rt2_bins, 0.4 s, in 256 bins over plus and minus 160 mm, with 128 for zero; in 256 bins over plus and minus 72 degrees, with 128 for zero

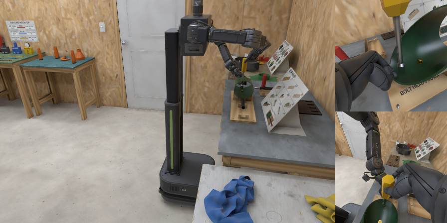R 384 130 1146, -53 7 -85, 12 99 0, 12, tips 13 24 104, 13 59 104, 5 38 52, -9 36 47, -19 36 42. L 378 158 944, 1 -50 -86, -100 3 -3, 0, tips 17 -37 68, 16 -32 101, 5 -36 63, -9 -34 55, -19 -32 50. Base. Camera 270 -1672 1595, -23 87 -43, 97 24 -3

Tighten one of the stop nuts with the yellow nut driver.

0 128 128 128 128 128 123 255 128 128 128 128 128 128 128 128 128 128 128 128 128 128 128 128 128 128 128 128 128 255 128 128 128 127 126 129 128 128 128 128 128 128 128 128 128 128 128 128
